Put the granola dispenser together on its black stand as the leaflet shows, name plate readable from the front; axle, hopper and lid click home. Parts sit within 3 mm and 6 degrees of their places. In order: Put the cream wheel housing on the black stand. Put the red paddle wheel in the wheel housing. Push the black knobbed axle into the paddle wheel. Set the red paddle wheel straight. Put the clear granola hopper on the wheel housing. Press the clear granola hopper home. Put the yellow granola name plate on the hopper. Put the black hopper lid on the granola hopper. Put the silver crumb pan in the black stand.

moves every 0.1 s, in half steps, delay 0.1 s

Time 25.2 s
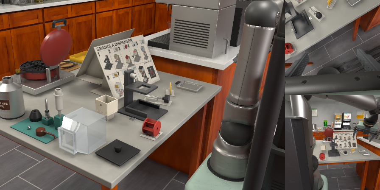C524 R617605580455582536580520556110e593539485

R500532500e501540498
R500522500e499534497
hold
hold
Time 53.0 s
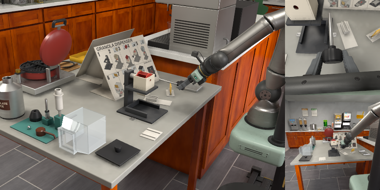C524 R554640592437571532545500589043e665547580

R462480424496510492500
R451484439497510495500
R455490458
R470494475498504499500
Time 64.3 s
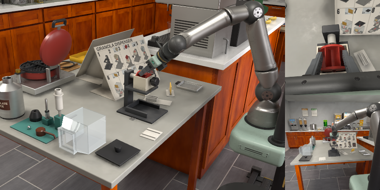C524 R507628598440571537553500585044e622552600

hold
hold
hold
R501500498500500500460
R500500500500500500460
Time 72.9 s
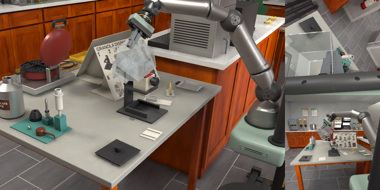C524 R493583564461568438421441485003e606561605

R523468575477536467500
R519486582477536467500
R512506584475538466500
R506522582475538466500
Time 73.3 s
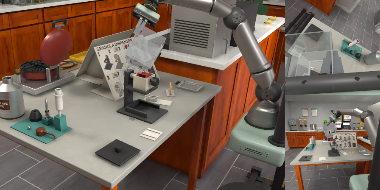C524 R498577582460567437409464519003e609560610

R497534579475536466500
R489542570479532468500
R482540549483526475500
R482530528487520483500
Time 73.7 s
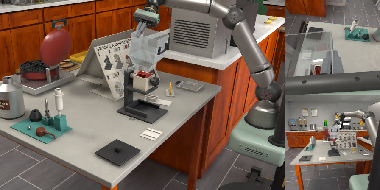C524 R497585598460566436412492547003e607563616

R489516513495510490500
hold
R500498500500500500500
hold
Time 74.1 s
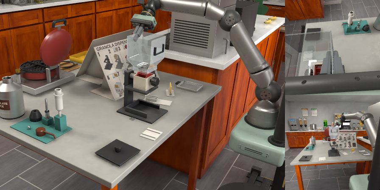C524 R495588600460566436415499553003e605564616

R500502500498500499500
R497516503499500497500
R494530506499500497500
R497532503
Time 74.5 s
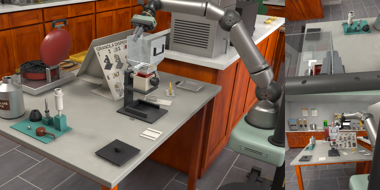C524 R494591601460565436415500553003e605565617

R502524501
R502518501
R500518500
R500510500
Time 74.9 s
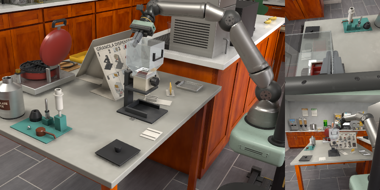C524 R494596601460565436415500553003e605565617

hold
R500500500
hold
R500500500500500500527
hold
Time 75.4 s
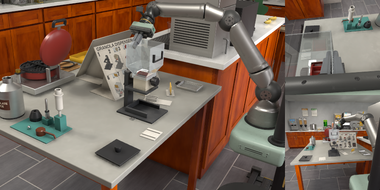C524 R494597601460565436415500553011e605565617

hold
hold
R500496500
R501472503
R507446504500500500540
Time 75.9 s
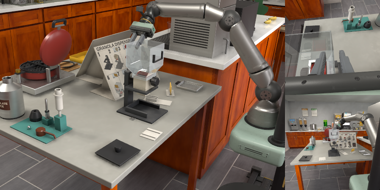C524 R494596601460565436415500553030e605565617

R519438500500500500540
R533444490500500500540
R553468473500500500540
R563494462
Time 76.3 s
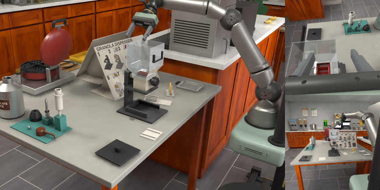C524 R499584600460565436415500553096e612560614

R547516472
R523530489
R508530496
R501518496
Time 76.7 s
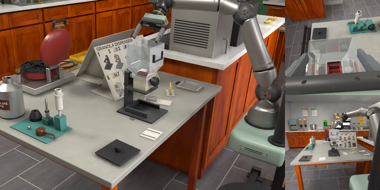C524 R508588595460565436415500553110e620555611

R498514499
R498518499
R498522499
R498526499
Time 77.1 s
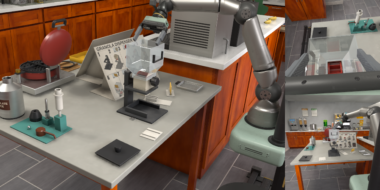C524 R508589595459564435415500553110e620555611

hold
hold
hold
R498500499
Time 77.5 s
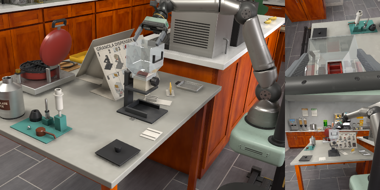C524 R508589595459564435415500553110e620555611

R501476503
R521458513503506497500
R542458531503516499480
R565482551501522498500
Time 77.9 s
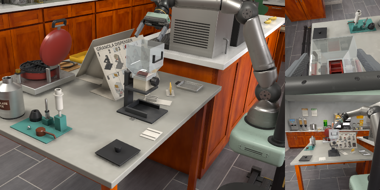C524 R513582598456566438419500558110e625553609

R577508568501526498500
R574532575503530497500
R565552578503530497500
R548570577501528496500
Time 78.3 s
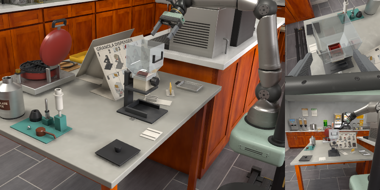C524 R527587612446567448431501573090e638548603

R537582573501528496500
R528592568503528497500
R525596563503530497500
R525598559501530498500
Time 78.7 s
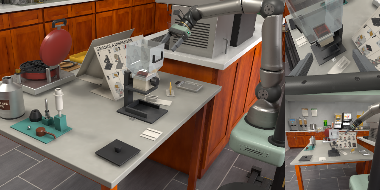C524 R536608630437568464451501587090e645547600

R525598559501528498500
R530598556503528499500
R533598553503528499500
R539596553501528498500
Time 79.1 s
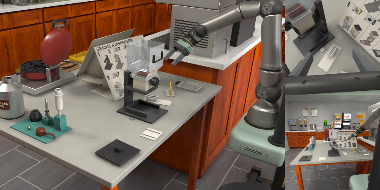C524 R542630642431569479471501596090e644547603

R543596554501528498500
R546590553503528499500
R544584551501526498500
R534566539500520500500
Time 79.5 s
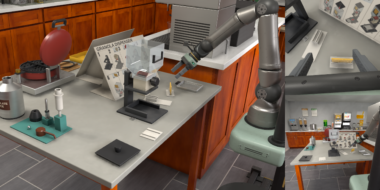C524 R552650654429570494492501600090e641549610

R518546527502514501500
R508526513501508498500
hold
hold
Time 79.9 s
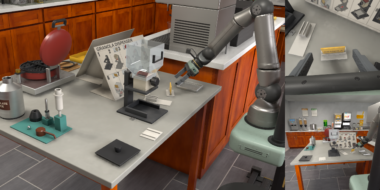C524 R554657658428570499499501600090e639550613

hold
R487520500501500503500e491508522
R474540502e476516540
R470544503e470518540
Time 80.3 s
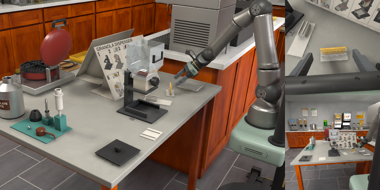C524 R552661658428569499499500600090e636552618

R473536497
R485522499
hold
hold
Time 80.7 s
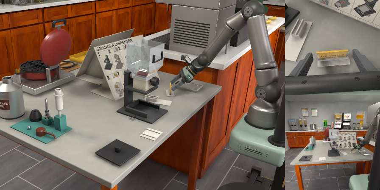C524 R548666658428569499499500600090e632554622

hold
R500500500500500500460
R500500500500500500460
R500500500500500500460
R500500500500500500490
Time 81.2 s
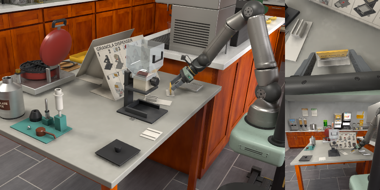C524 R548666658428569499499500600069e632554622

R500500500500500500490
R500500500500500500490e492500491
Re483498482
Re480498478
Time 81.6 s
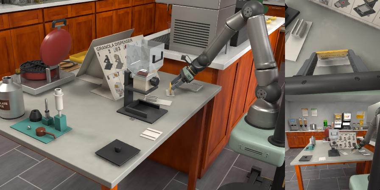C524 R548666658428569499499500600069e630554620

Re479500480
Re479500480
Re479500480
Re480502478
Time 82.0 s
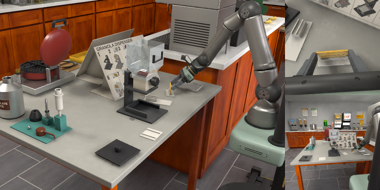C524 R548666658428569499499500600069e626554616

Re480502478
Re478502478
Re478504478
R500486500
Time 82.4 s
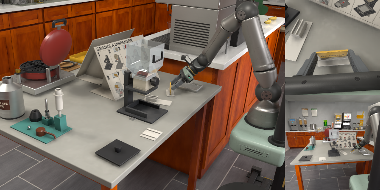C524 R548666658428569499499500600069e622554612

R500464500e520486479
R503450497515490501500
R504452487536470499500
R506454481551456498500
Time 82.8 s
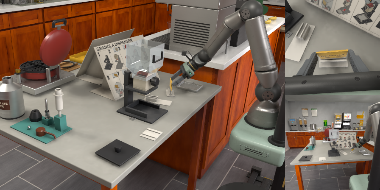C524 R549657656428569501488487598069e628551606

R506454477558450498500
R507454473560450497500
R508454471560450497500
R508456469559450494500
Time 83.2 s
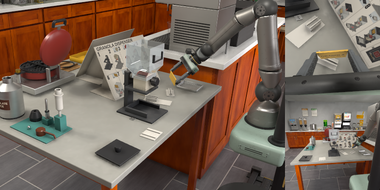C524 R550647651428569505454447571069e642547600

R506458468559448494500
R506458468557448494500
R506458468558450492500
R505458466558450492500
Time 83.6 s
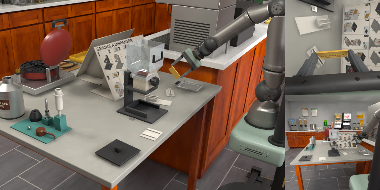C524 R552637644429570508432429519069e655546595

R505458466558448492500
R503460465558448490500
R504460463558448490500
R504460463558450490500
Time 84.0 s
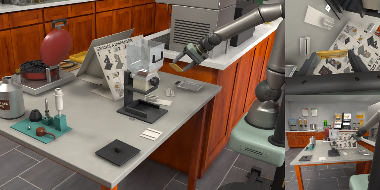C524 R553628636430571512432439459069e666546592

R504460463557450487500
R503462461558450485500
R503464461558448485500
R503462461558448485500
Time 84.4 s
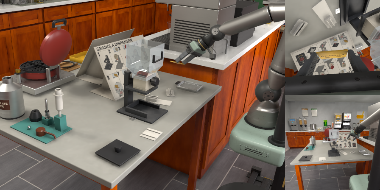C524 R554619627432571517453475415069e673547586

R502464463556448485500
R501464460556450485500
R499464458556450485500
R500466456556448483500e520504509
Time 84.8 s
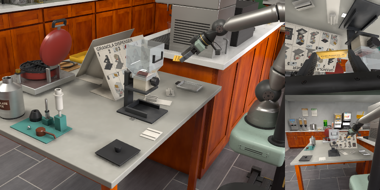C524 R554611618433571521490520402069e679549584

R499466458557448481500e518504523
R497466459555450480500e510502520
R493468458555450480500
R491468457555448480500
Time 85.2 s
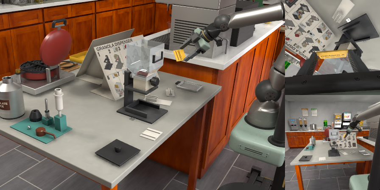C524 R553603608434571525532557424069e681549587

R487470456554448478500
R483472456554450478500
R478472457554450478500
R475472460554448478500
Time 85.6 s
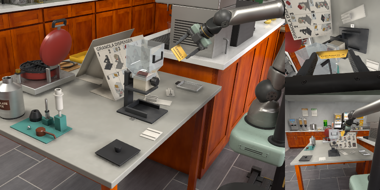C524 R550597599435570529565571472069e678548590

R468474464554448476500
R463476466554450476500
R458480469552450475500
R454482474553448473500
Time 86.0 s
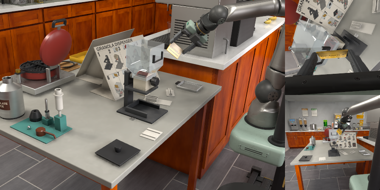C524 R542591591436570533577557529069e667546591

R450482479553448473500
R449484481551450473500
R451486484551452473500
R456488485544458475500
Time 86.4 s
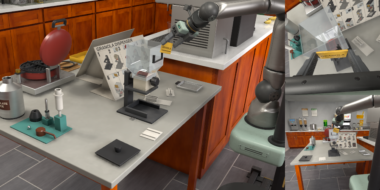C524 R531588587438569537565519574069e654546590

R468490489532468481500
R480494496520480490500
hold
R498500499
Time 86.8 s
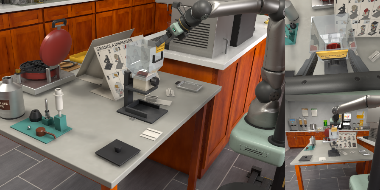C524 R526587585438569539553500585069e649546589

R500500500500500500500
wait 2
R493504508491498503500
R487508515483498507500
R490510511487500506500
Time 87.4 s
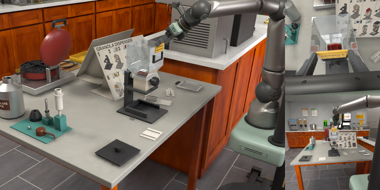C524 R525587586437569535552505585069e649546589

R497512503
R501508503
R503504505
R501508503503500497500
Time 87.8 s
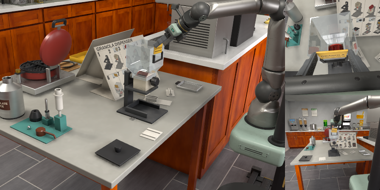C524 R524589588436569532552509585069e650546590

R499514497508500494500
R498524493511500493500
R498530493510500495500
R497532495
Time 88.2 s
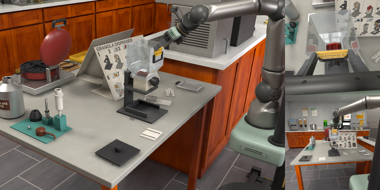C524 R524593587438570537552501585069e648546589

R498524499501500498500
R502514501
hold
R500502500
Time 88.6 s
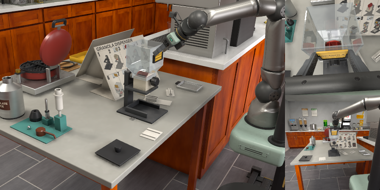C524 R524597587439570537552500585069e647546589

hold
R500502500500500500516
hold
hold
hold
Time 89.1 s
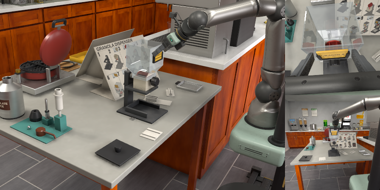C524 R524597587439570537552500585085e647546589

R503498499
R516488491
R528480478
R521496456500498500500
R500524437501496498471
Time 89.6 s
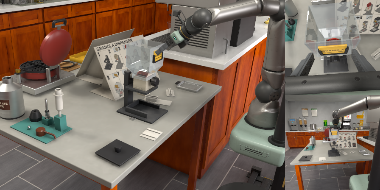C524 R528595581438569537552500586085e649546589

R481548424501494498500
R472560421499492497500
R466566419499492497500
R466566419498492499500
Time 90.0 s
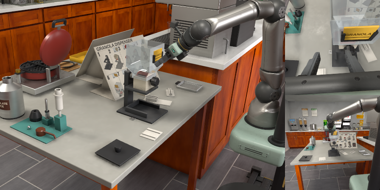C524 R522608564438571534547500588056e638548585

R464566418498492499500
R463566420500492500500
R463566422500490500500
R463566422498490499500
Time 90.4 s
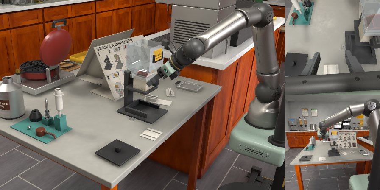C524 R514623546436571529541500591056e623553578

R462568424498492499500
R462568424500492500500
R460566423499492502500
R458566423499492502500
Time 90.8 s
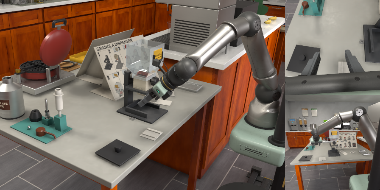C524 R506638529435572525536500593056e608562568

R458564423500490500500e449554445
R458562425500490500500e453558446
R457562427499492502500
R457558433499492502500
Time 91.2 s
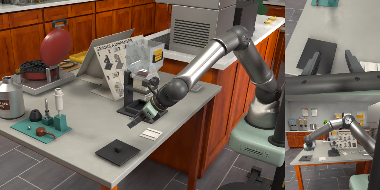C524 R496652512433572521530500595056e597575556

R466544449499492502500
R478530465
R489514484
hold
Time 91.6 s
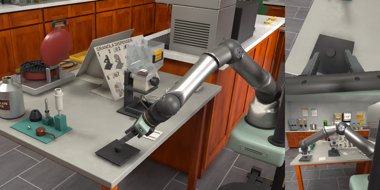C524 R491660504432571519527500596056e592584551

hold
hold
R489516501
R480532502
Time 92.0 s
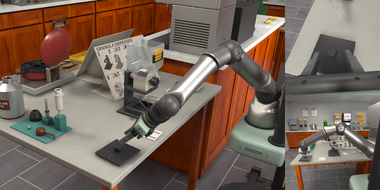C524 R490660504432571519527500596056e591585550

R476540503502500501500
R478538503
R480538502
R484530503
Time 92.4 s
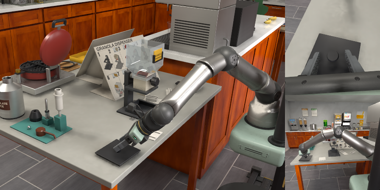C524 R485669504432571519527500596056e587592548

R492516504
hold
R500500500
hold
